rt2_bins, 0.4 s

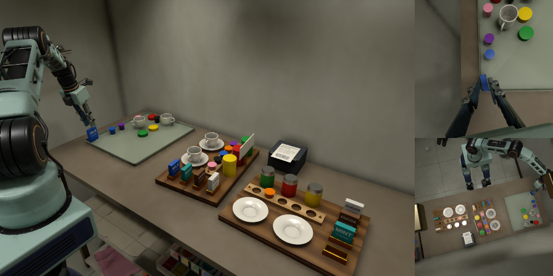R 495 549 881, 25 6 -97, 22 -98 0, 26. Base. Camera -110 -559 1424, 71 52 -49, 58 -81 -1

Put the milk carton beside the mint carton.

0 129 129 109 128 128 128 208 128 128 128
